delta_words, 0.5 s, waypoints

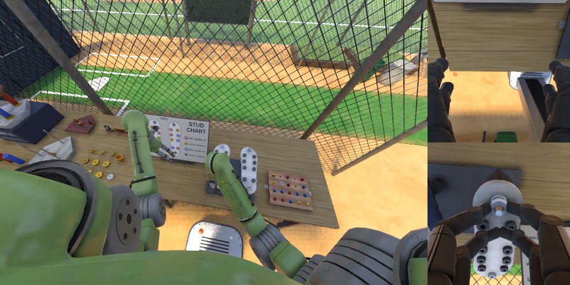R 16 720 266, 1 99 14, -100 0 7, 16, tips 18 -15 147, 18 16 147, -18 6 142, -18 -4 142. L -281 629 348, 0 100 0, 98 0 -18, 126, tips 18 74 147, 18 -74 147, -18 -74 147, -18 74 147. Base. Camera 915, 0 83 56, 100 0 0

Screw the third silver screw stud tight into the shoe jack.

R right 15 up 1 near 12 cw 69 close 15t500506498i500491497m500494498r500505498 L right 0 tipaway 0 B500500500
